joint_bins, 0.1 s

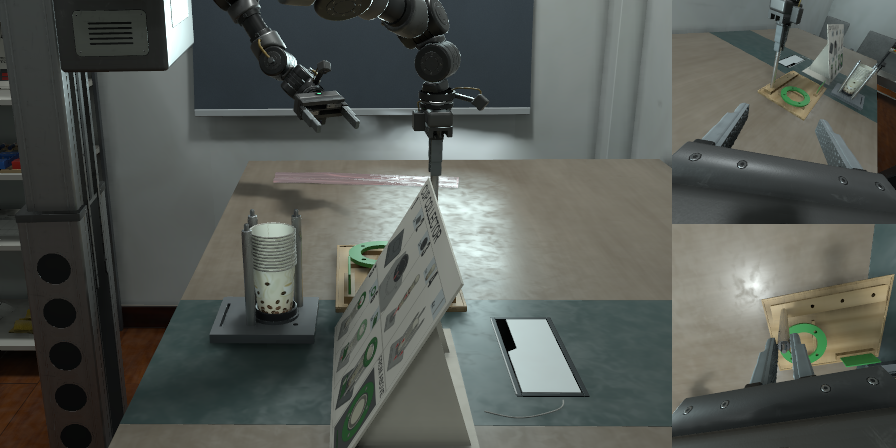R joints 85 -19 -129 36 -62 26 -26, 608 20 191, 0 0 -100, -1 -100 0, 18. L joints 53 73 -110 101 16 33 -127, 426 324 214, 40 -86 -31, -91 -42 2, 88. Torso joints 866. Base. Camera 352 -1556 625, 4 94 -33, 100 -4 -1

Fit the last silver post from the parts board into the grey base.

128 128 128 128 128 128 128 0 128 128 128 128 128 128 128 204 128 128 128 128
